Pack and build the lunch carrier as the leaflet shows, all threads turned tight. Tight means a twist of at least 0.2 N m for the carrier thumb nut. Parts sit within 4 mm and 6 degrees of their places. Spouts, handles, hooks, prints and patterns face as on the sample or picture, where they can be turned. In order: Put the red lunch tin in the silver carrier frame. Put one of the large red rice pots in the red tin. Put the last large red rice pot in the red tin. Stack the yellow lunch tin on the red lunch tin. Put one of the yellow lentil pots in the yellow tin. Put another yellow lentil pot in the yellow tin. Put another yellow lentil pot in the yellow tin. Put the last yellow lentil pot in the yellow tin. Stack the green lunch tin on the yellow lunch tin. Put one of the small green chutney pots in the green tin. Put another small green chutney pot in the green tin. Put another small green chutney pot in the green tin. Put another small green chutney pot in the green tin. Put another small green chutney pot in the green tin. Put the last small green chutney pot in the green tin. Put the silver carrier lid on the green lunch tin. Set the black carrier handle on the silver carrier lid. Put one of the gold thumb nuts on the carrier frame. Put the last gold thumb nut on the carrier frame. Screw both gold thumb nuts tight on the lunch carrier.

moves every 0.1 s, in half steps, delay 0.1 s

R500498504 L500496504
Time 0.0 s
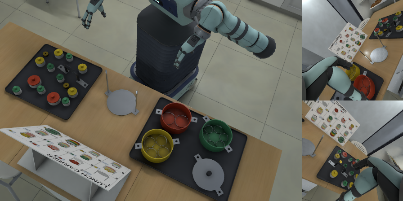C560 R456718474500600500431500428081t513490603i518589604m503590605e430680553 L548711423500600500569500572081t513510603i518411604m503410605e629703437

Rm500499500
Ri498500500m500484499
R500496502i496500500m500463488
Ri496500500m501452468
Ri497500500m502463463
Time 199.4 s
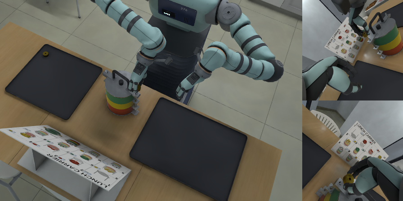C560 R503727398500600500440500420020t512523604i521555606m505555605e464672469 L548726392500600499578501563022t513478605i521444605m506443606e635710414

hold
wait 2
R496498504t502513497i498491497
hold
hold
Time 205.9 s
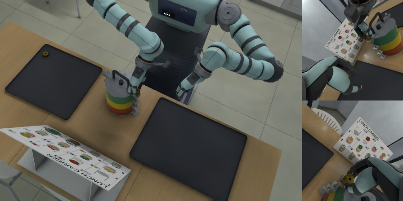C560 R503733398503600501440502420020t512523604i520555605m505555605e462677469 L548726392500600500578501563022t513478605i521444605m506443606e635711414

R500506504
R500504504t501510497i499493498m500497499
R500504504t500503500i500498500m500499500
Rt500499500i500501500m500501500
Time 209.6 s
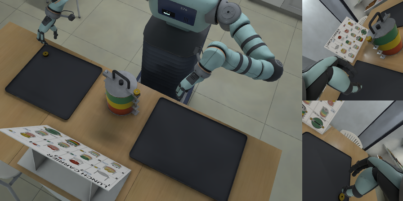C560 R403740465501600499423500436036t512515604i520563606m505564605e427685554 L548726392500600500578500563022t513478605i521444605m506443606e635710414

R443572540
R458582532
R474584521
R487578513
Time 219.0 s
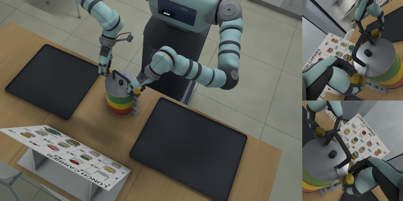C560 R471735423500600500468500405027t513519604i521560606m506559605e430682501 L503735398501600500586499550028t513481605i520441605m506440606e592719408

R500496502500456500500 L500496502500396502500
R500496502500456500500 L500496502500394502500
R502498502500456500500t499503500i499495499 L500496502500398500500t500497500i500503500m500503500
R502496502500464500500t499505500i499493499 L502494502498416500500t500495500i500505500m500506500
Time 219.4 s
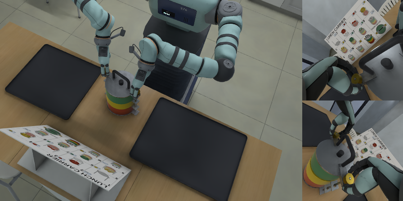C560 R470735423499600500502500400027t513520604i521560606m506559605e427684506 L502735398500600500525500597028t513481605i520441605m506440606e584706409

R502496502500476498500i500496499 L502494502498442502500t500495500i500505500
R504496500498494498500t500504500i500499500 L502496502500488502500t500499500i500501500m500501500
R504496500500512500500t501503499i499497499m500498499 L504496502502534500500t502493498i500502499m499503498e519542488
R504496502500534502500t501508498i499494499m499495499 L504496502502568500500t502487496i499505498m499506497
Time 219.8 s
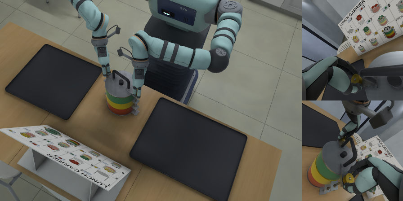C560 R470735423501600500514500401023t512523605i521558606m506559605e426686508 L502735398500600499499501600023t512479605i520444606m506443606e576696412

R504498502500554500500t501507498m499496499 L504498502500588500500t502483495i499508498m499508496
R504498502500574500500t501506499e520478462 L504496500500598500500t501485495
R502496502502590500500t502507498m500497499 L504496500500600500500t500485496m500508497
R502496500500598500500t502509498i499493498 L504496500500600502500i499507498
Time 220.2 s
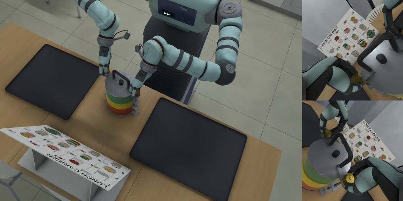C560 R470735423501600500469500405021t512524604i521558606m505558605e429683504 L503735398501600500561499579019t514476604i520445605m505444605e586711408

R502498500500600502500t502510497i498492498m500496499 L502496500500596502500
R502496500500600502500t501512497m500496499 L502496500500580500500
R502496502500596502500t501510497i499494498 L502496500500562500500t499489497i499506498m500506498
R502496502502578502500t500504499i500498499m500499499 L500496500500542500500t499496499i500502499m500502499e489518505
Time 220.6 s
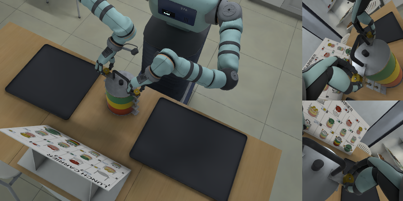C560 R471735422501600499412500453020t512524604i520557605m505557604e439677489 L503735398500600499597500525019t515476604i520444605m505444605e592720408

R502496502502552500500t500499500i500501500m500501500 L500496502500522500500t500501500i500499500m500499500
R502496502500508500500t500499500i500502500m500502500 L502496502502504500500t499501500i500499500m500498500
R500496504500466502500t501498500i500502500m500502500 L502496504502488500500t499502500i500498500m500498500
R500498504500432500500 L500496504500466500500m500498500
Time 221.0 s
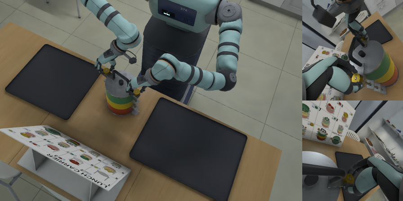C560 R471735422500600500403500475023t512522604i521558605m505558605e446675482 L503735397500600500599500513023t515478605i521442605m505443605e591723409

R500498504500410500500 L500498504500448498500
R500496504500402500500m500499500 L500498504500428498500t500501500
R500498504500400498500t500499500 L500496504500410500500m500501500
R500498502500400498500 L500496502500402500500m500501500e466458500
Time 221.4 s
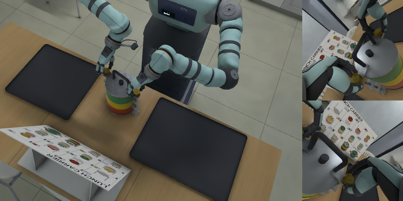C560 R471735423500600501439500420025t513521604i521559605m505559604e436677494 L503735398501600500583499556025t514479604i521441605m505441605e592719408

R500496502498402500500 L500496502500402500500t499501500
R500496502498416500500t500499500 L500496502498402500500m500499500
R500496502498434498500t500502500i499497500m500501501 L502494502498404500500t499497500i499502500m501503500
R502496500498458498500t500504500i499495500 L502494502500420502500t499495500i499505500m501505500
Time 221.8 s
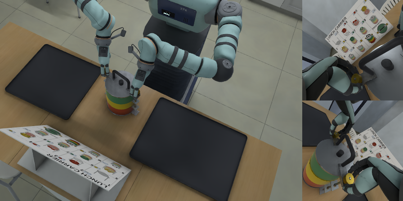C560 R470735423499600500502500400026t512520604i521559605m505559605e428683506 L502735398501600500524500597026t514480604i520441605m505442605e583706409

R502496500498478500500 L502494502500446502500
R504496502500496500500t500504500i499500500 L504496502500490500500t499500500i500503500m500501500
R504496502500514500500t500504499i499497499m500497499 L504498502500534500500t501494498i500501499m499504498
R504496502500534500500t501510497i499493498m500494498 L506498503500568500500t502487496i499504498m499507497e542574480
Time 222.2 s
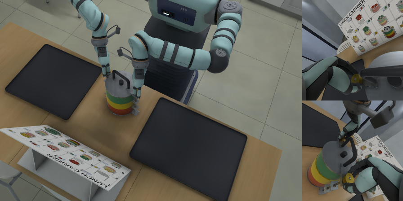C560 R470735423500600500514500401023t513523604i520559606m505560606e426685508 L502735398500600500499500600022t512478605i520444606m506443606e576697412

R504496500500552500500t502514495i499490497m500492497 L506498503500590500500t502483495i499507498m499509497
R504498500502574500500 L504496502500598500500
R504496502500592500500t503514496i499490498 L504496500500598500500t499486496i499508498m500509497
R504496500500598502500 L504496500502600502500
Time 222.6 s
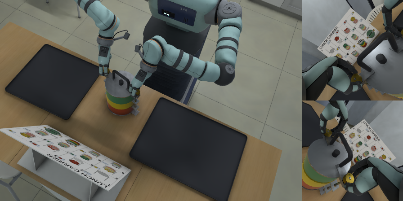C560 R470735423501600500469501405020t512525604i520557605m505557604e429682504 L502735398501600500561500579019t515476604i520444605m504444606e586712408

R504496500500600502500 L504496500502596502500
R502496500500600502500 L502496500500580502500
R502496500500598502500t502511497i499493498m500496499 L502496500500562502500t499489497i499505499m500506498
R502496500500580502500t501504499i500498500m500499500 L502496500500542500500t499496499i500502500m500502499
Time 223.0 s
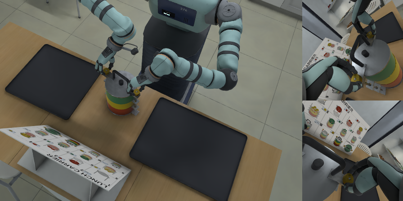C560 R471735423500600500412500452020t511524604i521556605m505556604e439677489 L503735398500600500597500526019t515476604i520444605m505444605e592721408

R502496500500554500500t501500500i500501500m500501500 L502496500500522500500t500501500i500499500m500499500
R502496502502510500500t501499500i500502500m500502500 L500496502500504500500i500499500m500498500
R502496502502466500500t501499500i500502500m500502500 L500496502500488500500t499502500i500498500m500498500
R500496502500432500500t501499500 L502496502500466500500m500498500
